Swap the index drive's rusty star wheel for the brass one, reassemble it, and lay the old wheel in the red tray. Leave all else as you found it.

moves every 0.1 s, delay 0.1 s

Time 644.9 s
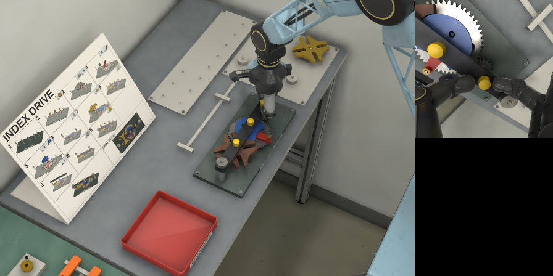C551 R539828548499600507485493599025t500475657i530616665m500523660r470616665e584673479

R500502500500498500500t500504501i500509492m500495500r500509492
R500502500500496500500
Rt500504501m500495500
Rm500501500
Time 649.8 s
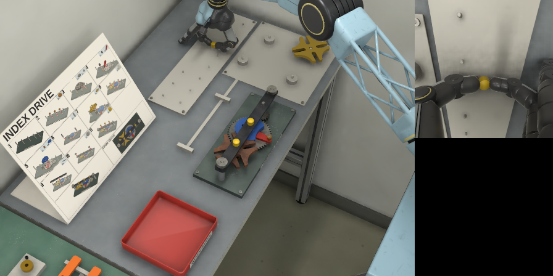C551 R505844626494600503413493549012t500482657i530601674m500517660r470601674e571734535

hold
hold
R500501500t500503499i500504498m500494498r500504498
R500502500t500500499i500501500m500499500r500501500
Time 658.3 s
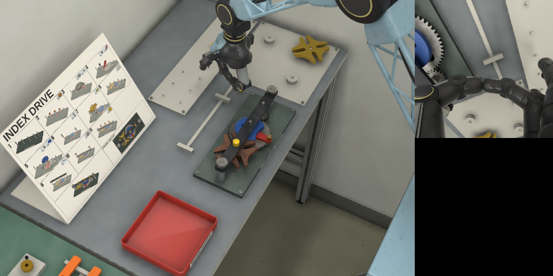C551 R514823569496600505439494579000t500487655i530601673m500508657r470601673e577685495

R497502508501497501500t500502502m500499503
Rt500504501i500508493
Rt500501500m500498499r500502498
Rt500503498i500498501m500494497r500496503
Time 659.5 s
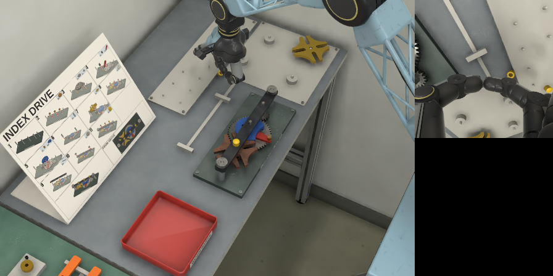C551 R513826576499600509459491591011t500481659i530618663m500515660r470618663e570690495

R497508524504532496500i500507494
R496509524504533495500
R496509523503533495500
R496510523503532495500t500499500
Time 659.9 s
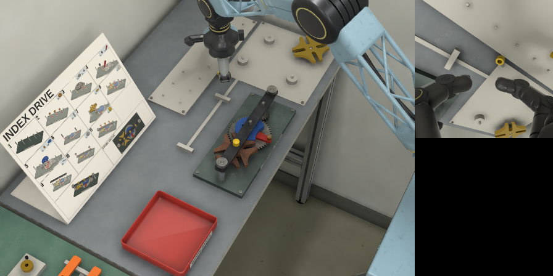C551 R512829586510599511501489599035t500470658i530624657m500528660r470625657e560698495

R497513522502527495500
R497516519501520497500
R499517515501512498500
R500516509501505499500
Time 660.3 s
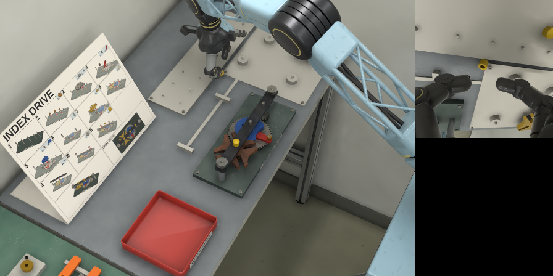C551 R511835595519598507537486592036t500469658i530625657m500528660r470625657e551714499

R499511502
R500504500
hold
R500500500
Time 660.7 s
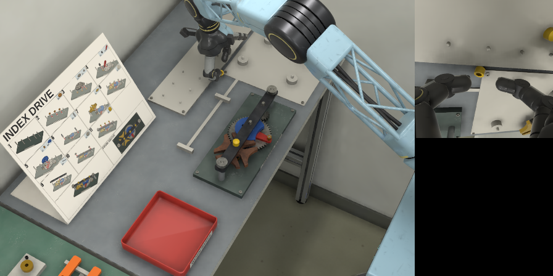C551 R511839596520598507538485591036t500469658i530625657m500528660r470625657e549718502

Rt500501500
R500505499501501500500m500499500
R501513498502503499500t500504499i500497503m500495498r500497502
R500518497502503499500t500502500i500500501m500498500r500500499
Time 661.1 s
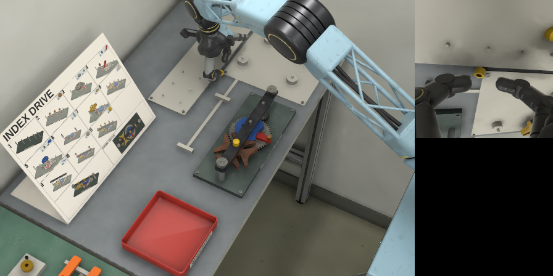C551 R511842596520598508540484590034t500470658i530624657m500527660r470624658e548720501

R500516498i500499501m500497499r500499500
R501509499t500504499i500495504m500494498r500496503
R501504500t500499500i500500499m500499500r500501499
Rt500499501i500503497m500502501r500501500
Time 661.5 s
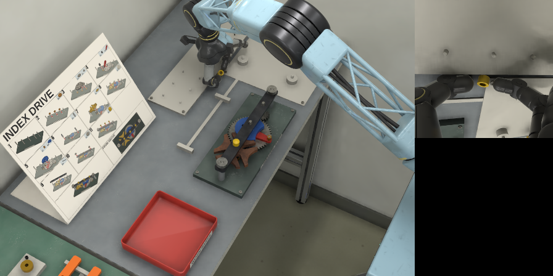C551 R511846595521597509541483590026t500473657i530618663m500523658r470621659e546721501

Ri500504497m500504502
Ri500507494m500501501r500502499
Rt500502501m500496500
Rt500504501m500495500
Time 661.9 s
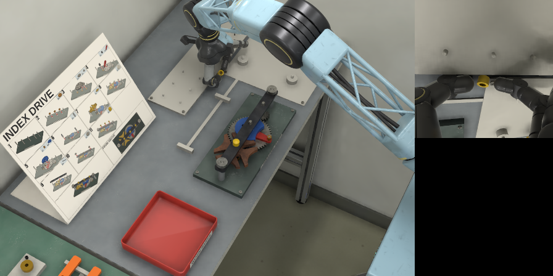C551 R511846595521597509541483590029t500473657i530621660m500525660r470625657e546721501

Rt500504501m500495500
Rt500503501m500495500
Rt500503501m500496501
Rm500496501
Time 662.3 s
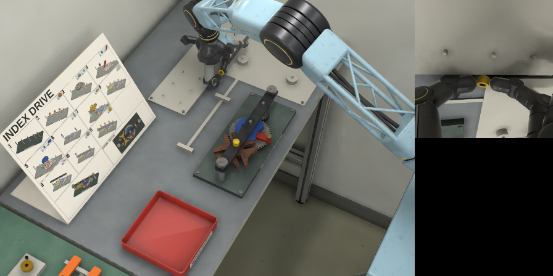C551 R511846595521597509541483590019t500477657i530624658m500519660r470625657e546721501

Rt500503501m500496501
Rt500499500m500499500
Rt500501499i500499500m500497498r500498501
Rt500503498i500496503m500494496r500494505
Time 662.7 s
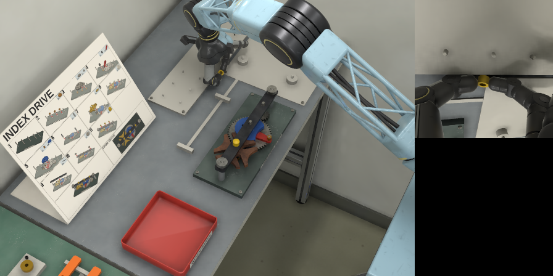C551 R511846595521597509541483590015t500478658i530624658m500516660r470625657e546721501

Rt500504498i500492506m500493496r500493506
Ri500493506r500492506
Rt500504499i500495503m500492497r500492506
Ri500497502r500492506
